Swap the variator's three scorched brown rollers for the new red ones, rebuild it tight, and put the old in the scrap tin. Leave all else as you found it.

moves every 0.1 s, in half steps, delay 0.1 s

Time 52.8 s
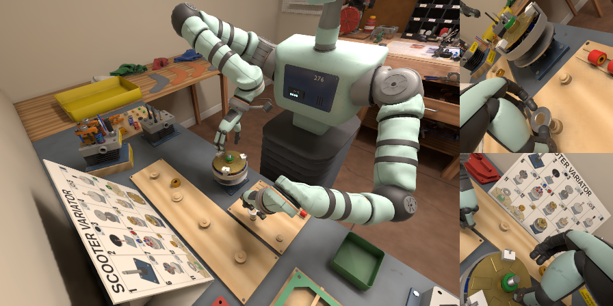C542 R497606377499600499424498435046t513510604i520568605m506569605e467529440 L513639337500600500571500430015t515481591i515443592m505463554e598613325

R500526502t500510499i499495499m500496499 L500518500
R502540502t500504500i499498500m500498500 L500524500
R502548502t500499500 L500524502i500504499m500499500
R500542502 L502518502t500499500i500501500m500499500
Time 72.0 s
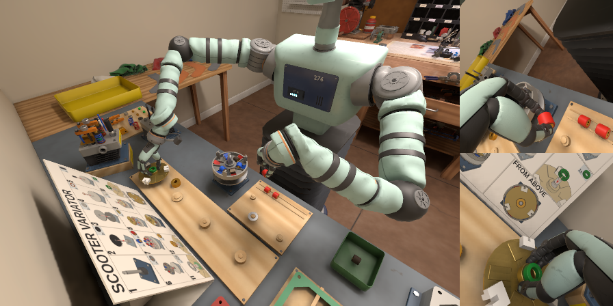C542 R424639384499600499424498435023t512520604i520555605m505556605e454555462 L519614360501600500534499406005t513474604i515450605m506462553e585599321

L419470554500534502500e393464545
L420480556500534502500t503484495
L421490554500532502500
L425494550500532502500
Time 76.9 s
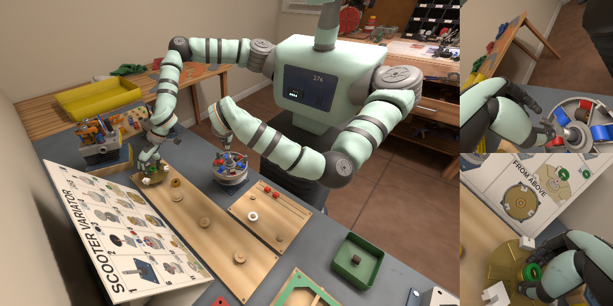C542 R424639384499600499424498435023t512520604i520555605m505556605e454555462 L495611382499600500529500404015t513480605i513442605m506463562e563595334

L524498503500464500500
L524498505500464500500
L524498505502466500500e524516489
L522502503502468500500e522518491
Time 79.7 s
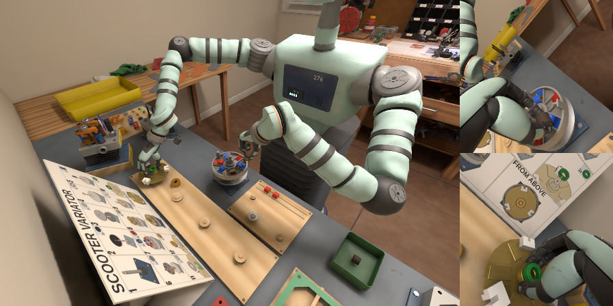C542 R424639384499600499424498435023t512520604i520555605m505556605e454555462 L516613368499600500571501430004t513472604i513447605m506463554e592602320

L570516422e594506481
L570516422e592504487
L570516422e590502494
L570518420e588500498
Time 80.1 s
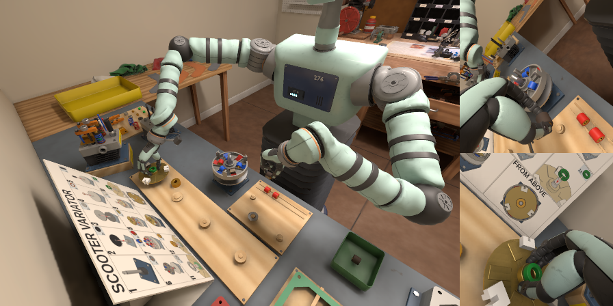C542 R424639384499600499424498435023t512520604i520555605m505556605e454555462 L530617350499600500571501430004t513472604i513447605m506463554e613603317

L570518420e582496502
L570518420e576494506
L570518422e570492508
L570518422e564490510
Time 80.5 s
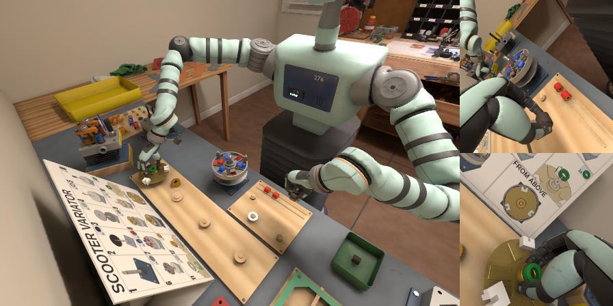C542 R424639384499600499424498435023t512520604i520555605m505556605e454555462 L545621333499600500571501430004t513472604i513447605m506463554e630602318

L570516422e556490510
L570516422e548490511
L570518422e540488511
L568518424e532488509
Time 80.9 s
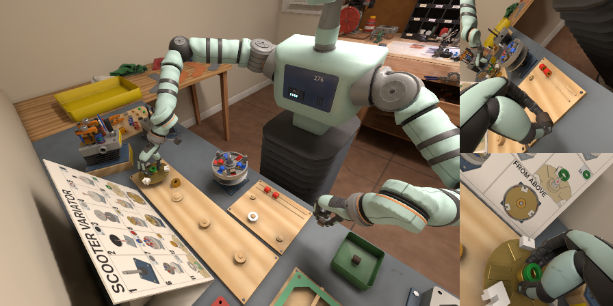C542 R424639384499600499424498435023t512520604i520555605m505556605e454555462 L560625316499600500571501430004t513472604i513447605m506463554e642600321

L564516428e524490505
L552514443
L537508461
L521504477
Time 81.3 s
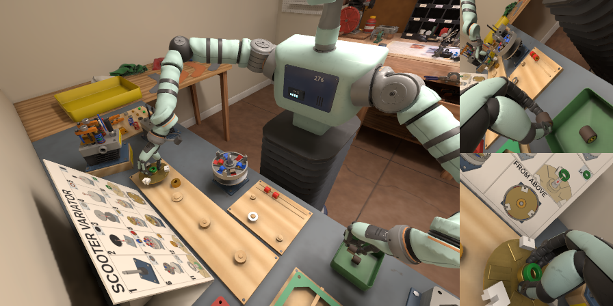C542 R424639384499600499424498435023t512520604i520555605m505556605e454555462 L572629302499600500571501430004t513472604i513447605m506463554e647598322

hold
hold
hold
hold
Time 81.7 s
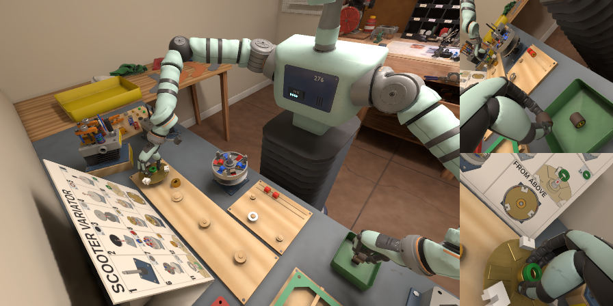C542 R424639384499600499424498435023t512520604i520555605m505556605e454555462 L574629300500600500571500430004t513472604i513447605m506463554e647598322

hold
L500498502
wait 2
L500508504
L500520504
L500534502
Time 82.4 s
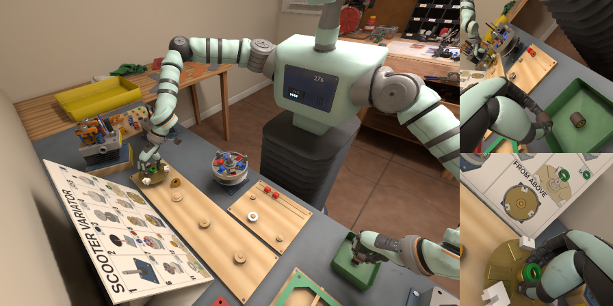C542 R424639384499600499424498435023t512520604i520555605m505556605e454555462 L573631300500600500571500430004t513472604i513447605m506463554e647599322

L500544502
L502542502
L502536502t501489496i502512496m500499499
L502524502t501496499i501504499m500500499
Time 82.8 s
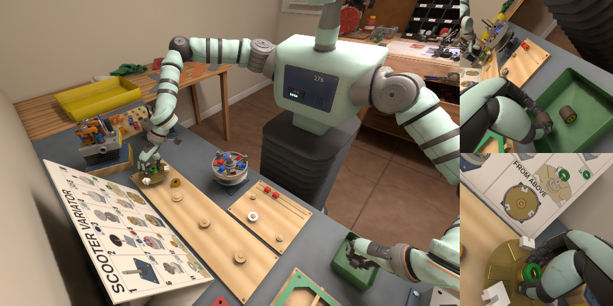C542 R424639384499600499424498435023t512520604i520555605m505556605e454555462 L573640300500600500571500430004t513472604i513447605m506463554e646605325

L502514502t500501500i500499500m500501500
L500506504t500501500m500501501
Lt500502500i500498500m500500501
L502496502t500502500i500498500
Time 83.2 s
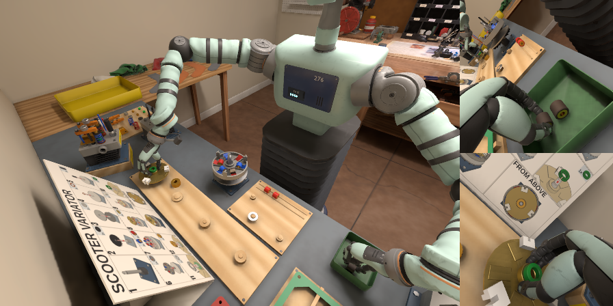C542 R424639384499600499424498435023t512520604i520555605m505556605e454555462 L573644300500600500571500430007t512474604i513446605m506463553e645606325

Lt500506500i500495500m500500501
Li500496500m500501504
Li500498500m500500505
Lt500502500m499500505
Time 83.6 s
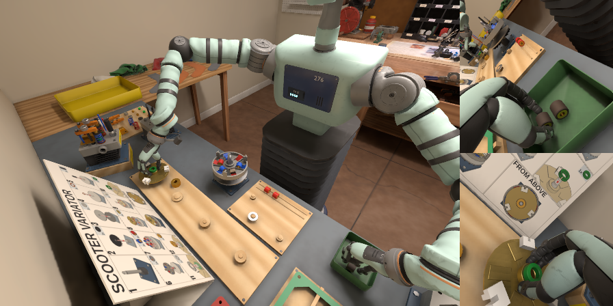C542 R424639384499600499424498435023t512520604i520555605m505556605e454555462 L573644300500600500571500430014t512479604i513441605m506464556e645606325

L500490502m499500505
L500476502m500500502
L500458504m500500502
L498442506e500476488
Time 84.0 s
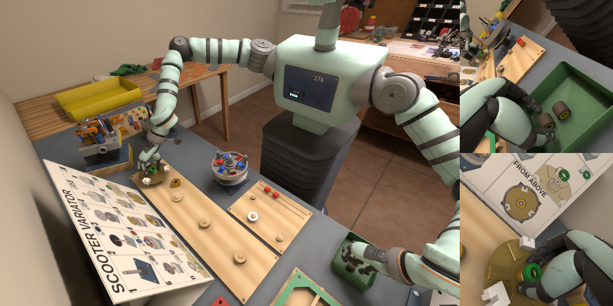C542 R424639384499600499424498435023t512520604i520555605m505556605e454555462 L573641300500600500571500430015t512480604i513441605m505464561e646603324

L487444522i500501500
L469464549
L454484569
L446492578
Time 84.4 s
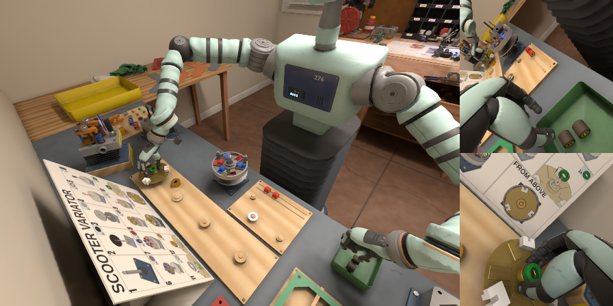C542 R424639384499600499424498435023t512520604i520555605m505556605e454555462 L568632307500600500571500430015t512480604i513442605m505464562e645601323

L442496582e466526499
L442498584e458530499
L444496584e454528499
L444496582
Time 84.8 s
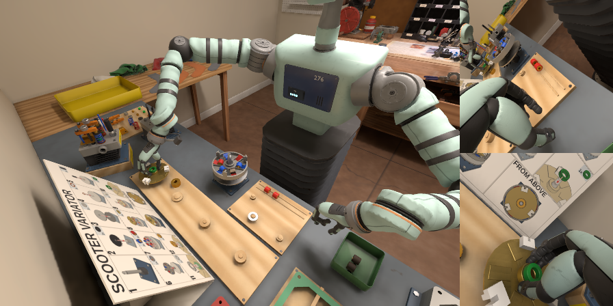C542 R424639384499600499424498435023t512520604i520555605m505556605e454555462 L555631324500600499571499430015t512480604i513442605m505464562e637607322

L444498582
L442498584
L442496582e432526504
L444496582e428528508
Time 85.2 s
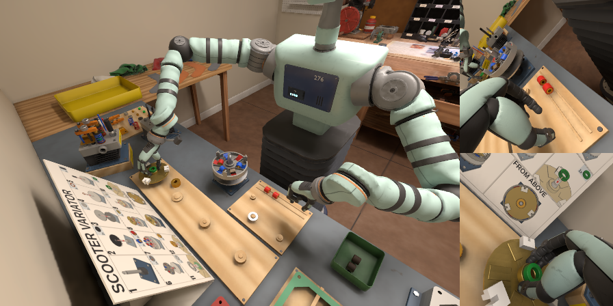C542 R424639384499600499424498435023t512520604i520555605m505556605e454555462 L543631342500600500571499430015t512480604i513442605m505464562e624611322

L446496578e428524510
L452498573e432518514
L462498559e444514514
L475496541
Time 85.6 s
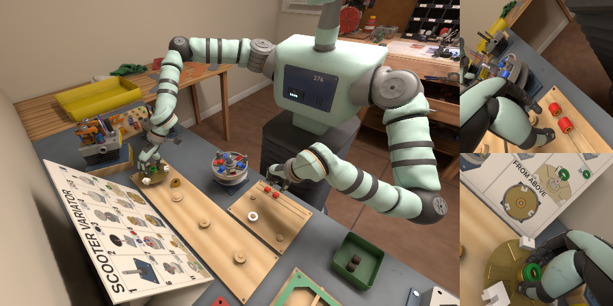C542 R424639384499600499424498435023t512520604i520555605m505556605e454555462 L531631359500600500571499430015t512480604i513442605m505464562e610615324

L487496522
hold
hold
hold
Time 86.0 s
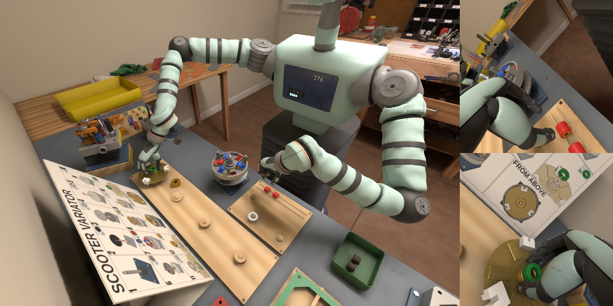C542 R424639384499600499424498435023t512520604i520555605m505556605e454555462 L528631363500600500571500430015t512480604i513442605m505464562e607615325

hold
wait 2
L504498500
hold
hold
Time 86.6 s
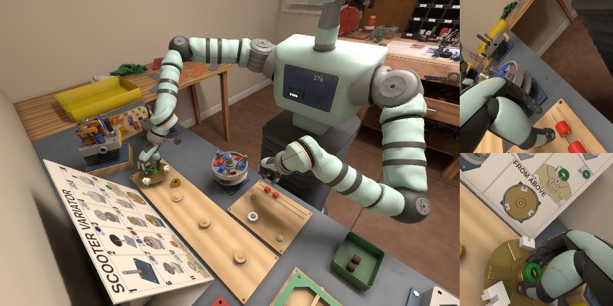C542 R424639384499600499424498435023t512520604i520555605m505556605e454555462 L528631362500600500571500430015t512480604i513442605m505464562e607616325

L502496500
L502498500t501498500i500501500
L502512500500498500500t501495499i500504499
L502526502500496500500t500499500i500501500
L502538502500494500500t500496499i500504499
L502542502t500500501i500500501
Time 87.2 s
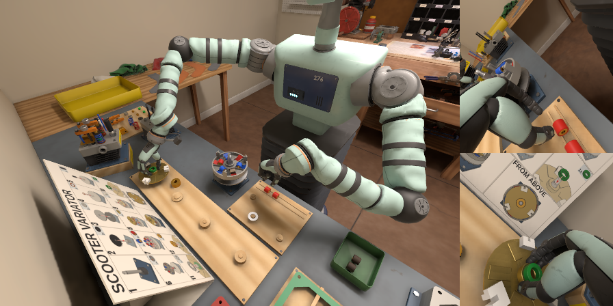C542 R424639384499600499424498435023t512520604i520555605m505556605e454555462 L528636362500600500573500431011t513477604i513444605m505464562e609619328

L504534502t500497501i500503501e511526524
L504520502t500497500i500503500
L502508500t500495500i500506500
L502502500t500495500i500506500
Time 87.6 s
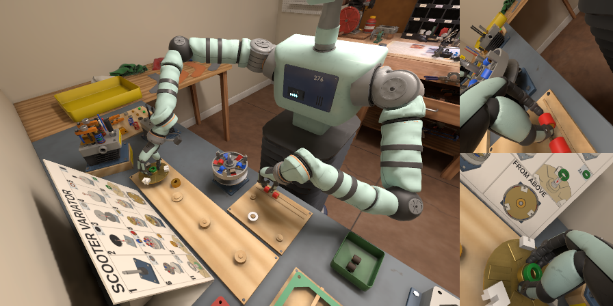C542 R424639384499600499424498435023t512520604i520555605m505556605e454555462 L528642362500600500573500432007t513475605i513446605m505464562e611622331

Lt500497499i500503499
Lt501491497i502509497m500500498
L502496500t501485494i502514494m500500497
L502486500t501484494i502515494
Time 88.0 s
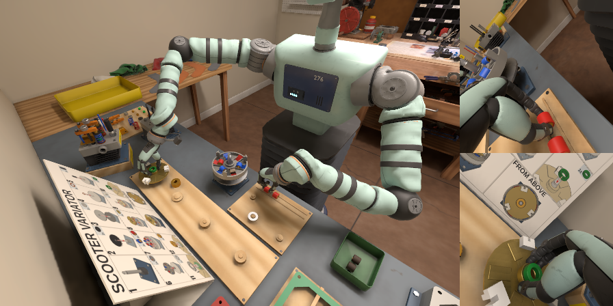C542 R424639384499600499424498435023t512520604i520555605m505556605e454555462 L528643362500600500573500432005t513473604i513448606m505464561e611622331

L502474502t501483494i503516494m500500497
L502460502t501484495
L500448504m500500497
L486434514
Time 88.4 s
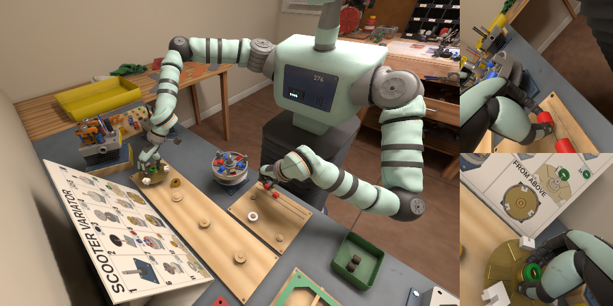C542 R424639384499600499424498435023t512520604i520555605m505556605e454555462 L528636362500600500573500432004t513472604i514448605m505463558e608618327

L473424525e439462480
L461424535t502484495m500500498
L453428543
L447438547
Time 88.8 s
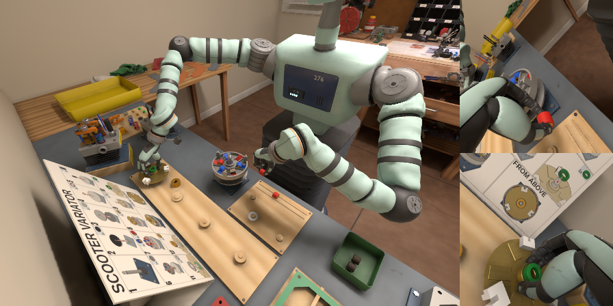C542 R424639384499600499424498435023t512520604i520555605m505556605e454555462 L521621368500600500573500432004t512472604i514448605m505463555e593608323

L441450552500502502500t503484494m500499498
L441468552500506502500e421482530
L447484547502506502500
L461494535502504502500
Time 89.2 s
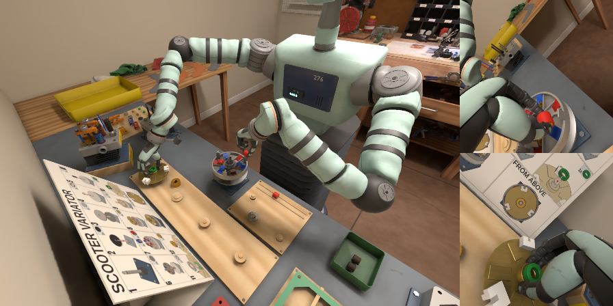C542 R424639384499600499424498435023t512520604i520555605m505556605e454555462 L507612379500600500572499430004t513472604i514448605m505463553e575602328

L477498523500504502500
L490498510
hold
hold
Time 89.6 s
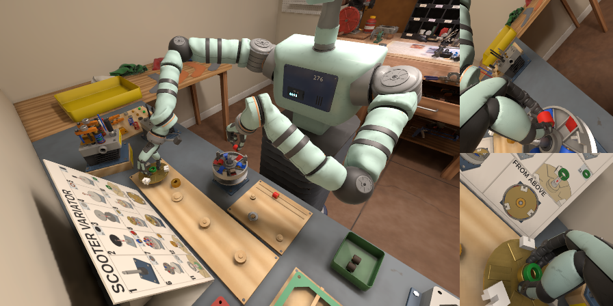C542 R424639384499600499424498435023t512520604i520555605m505556605e454555462 L502612384500600500570500429004t513472604i514448605m505462553e572602331

hold
L504510500
L502526500500498500500
L502536498
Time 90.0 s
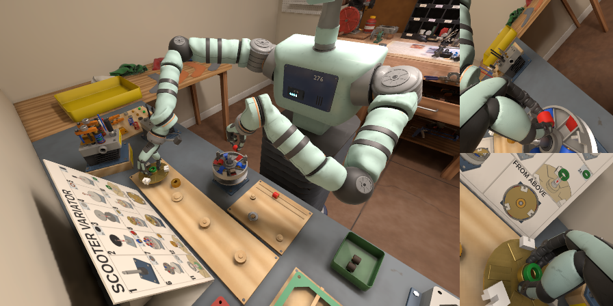C542 R424639384499600499424498435023t512520604i520555605m505556605e454555462 L502614384500600500570500429004t513472604i514448605m505462553e573604331

L502536498
L502530500e510528514
L504520502t502488496i501512496e506522512
L504514500t501496499i500504499
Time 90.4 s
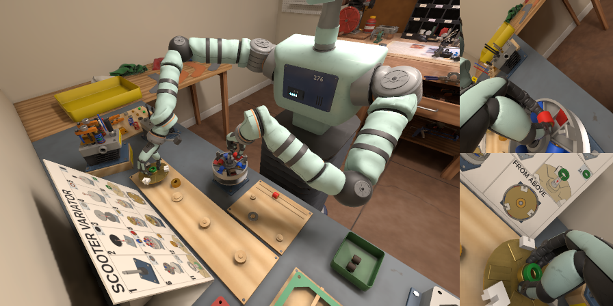C542 R424639384499600499424498435023t512520604i520555605m505556605e454555462 L502622383500600500571500429004t513472604i514448605m505462553e575609334

L504512500t500501500i500499500
L502506500t500501500
L502500500t500501500i501498500
Lt500502500i500498500
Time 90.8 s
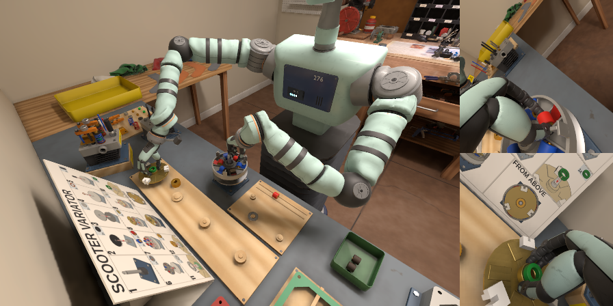C542 R424639384499600499424498435023t512520604i520555605m505556605e454555462 L502625383500600500571500429007t513474605i514446606m505462553e576610334

Lt500505500i500496500m500500501
Li499497500m500501505
Lm500500505
Lm500500505
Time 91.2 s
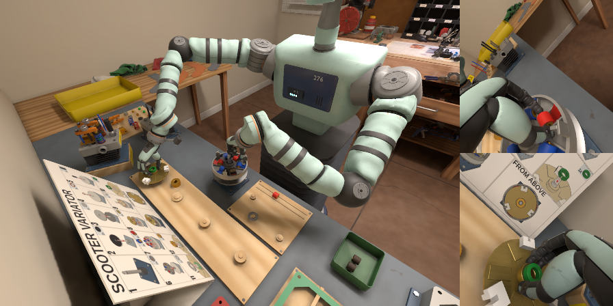C542 R424639384499600499424498435023t512520604i520555605m505556605e454555462 L502625383500600500571500429013t513479605i514443606m505463556e576610334

Lm500500505
Lm500500502
L504496500m500500502
L504484500
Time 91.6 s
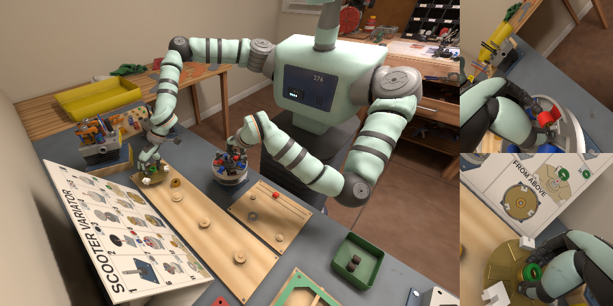C542 R424639384499600499424498435023t512520604i520555605m505556605e454555462 L502625383500600500571500429014t513479604i513442606m505463561e576610334

L504468500
L504450500500498500500m500500501
L502438500500496500500
L500448494500484500500
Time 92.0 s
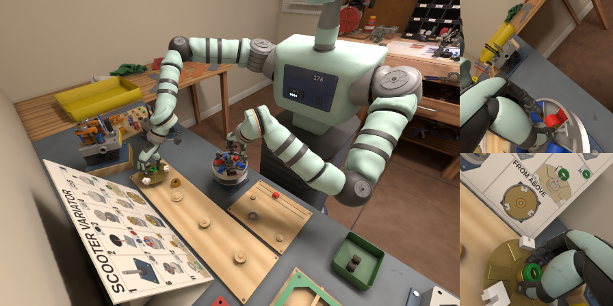C542 R424639384499600499424498435023t512520604i520555605m505556605e454555462 L502617383500600500571500430014t513479604i513442606m505463562e573603331

L500468488500470500500e500484490
L500482484500464502500e506496494
L500490484500464502500e506498494
L500496484500464500500i499500500
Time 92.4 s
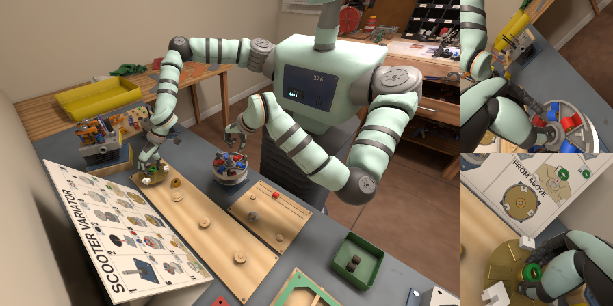C542 R424639384499600499424498435023t512520604i520555605m505556605e454555462 L501611380500600500585500447014t513479604i513442606m505463562e573601329

L500498482500462500500
L500496482500462500500
L500496484500464500500
L500498484500464500500
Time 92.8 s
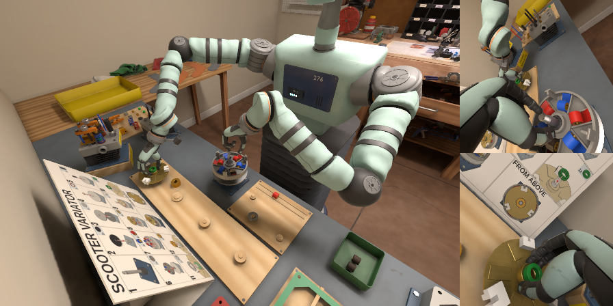C542 R424639384499600499424498435023t512520604i520555605m505556605e454555462 L500611377500600500596500473014t513479604i513442606m505463562e574599327

L500498484500464500500e498498500
L498496484500464502500
L498498484500462502500
L500502484500462500500
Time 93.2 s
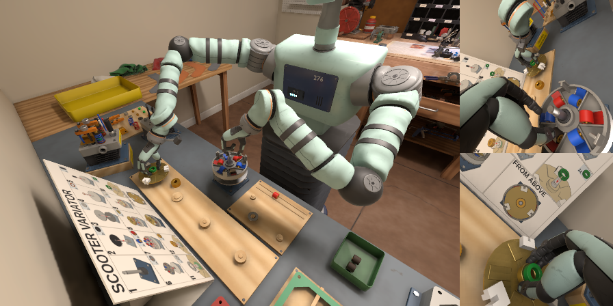C542 R424639384499600499424498435023t512520604i520555605m505556605e454555462 L499611373500600500600500501014t513479604i513442606m505463562e573597327

L500508486500466500500
L500526488498474500500
L502544494498484500500
L504544498500492500500
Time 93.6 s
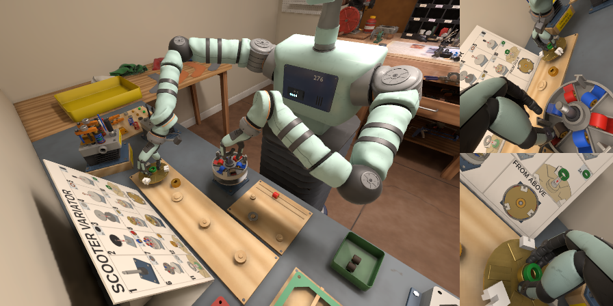C542 R424639384499600499424498435023t512520604i520555605m505556605e454555462 L498616370500600500597500524014t513479604i513442606m505463562e573599328

L504536500t500497500i500504500
L504526500t500495500i501506500
L504518500i501507500
L504510502t500496500i501507500
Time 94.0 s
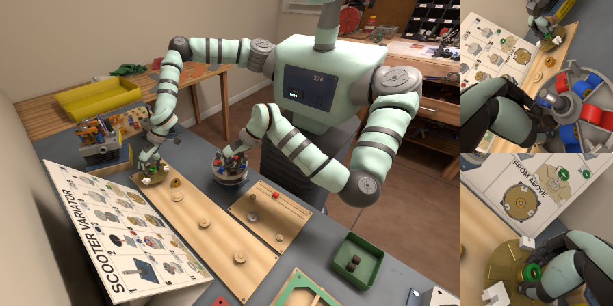C542 R424639384499600499424498435023t512520604i520555605m505556605e454555462 L498624370500600500597500526009t513476605i513446606m505463562e575603329

Lt500496500i500503500
Lt500495499i501507498
Lt501489496i502513495m500500497
L502496500t501484494i503517493
